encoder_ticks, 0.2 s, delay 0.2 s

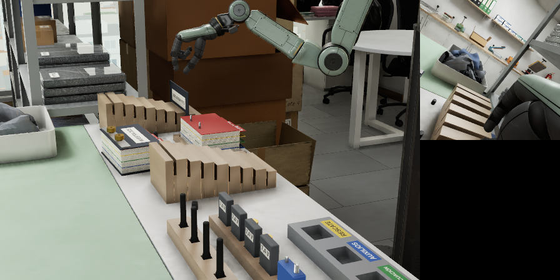R joints 3 11 111 16 -67 -13, 686 48 206, 32 12 -94, 92 20 33, 3, tips 19 40 149, 21 72 150, 8 52 89, -13 48 80. Torso joints 710. Base. Camera 286 1945 583, 15 -94 -31, -99 -16 -1
2082,2175,3307,2231,1282,1896,3,19,40,149,21,72,150,8,52,89,-13,48,80,710,0,0,2048

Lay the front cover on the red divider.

2105,2260,3181,2217,1177,1844,3,19,40,149,21,73,150,7,52,90,-13,48,80,710,0,0,2048
